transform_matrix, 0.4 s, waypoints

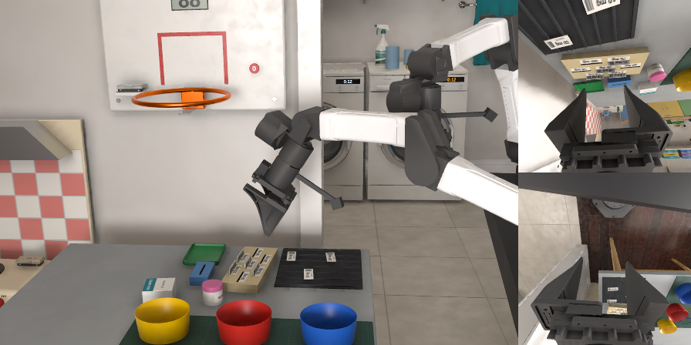R 268 -59 200, -4 -2 -100, -3 100 -2, 75. L 633 106 113, 54 0 -84, -1 100 -1, 66. Camera 335 1395 603, 23 -93 -27, -97 -24 -3
right matrix: -0.999 -0.026 -0.035 0.268 -0.025 1.000 -0.019 -0.059 0.036 -0.018 -0.999 0.200; gripper: 0.075
left matrix: -0.841 -0.013 0.541 0.633 -0.014 1.000 0.002 0.106 -0.541 -0.006 -0.841 0.113; gripper: 0.066

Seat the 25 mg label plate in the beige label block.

left matrix: -0.846 -0.011 0.532 0.631 -0.013 1.000 -0.001 0.106 -0.532 -0.008 -0.846 0.112
